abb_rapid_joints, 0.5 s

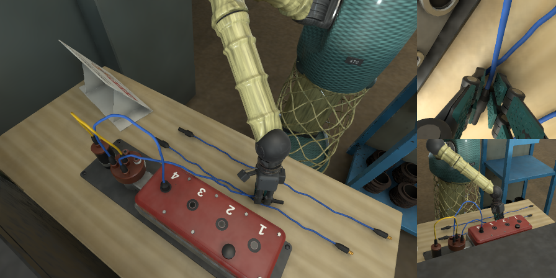R joints 123 33 35 100 114 42 124, 805 -200 873, 17 13 -98, -96 -20 -19, 15. Torso joints 602. Camera 1123 -275 1566, -55 -20 -81, -35 94 1
MoveAbsJ [122.9,33.2,35.4,100.2,113.6,42.2,124.1], vmax, fine, tool0;
g_MoveTo 15.4;
Set_torso [601.6];

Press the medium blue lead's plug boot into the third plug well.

MoveAbsJ [127.9,32.5,34.3,102.1,110.4,44.9,121.8], vmax, fine, tool0;
g_MoveTo 9.2;
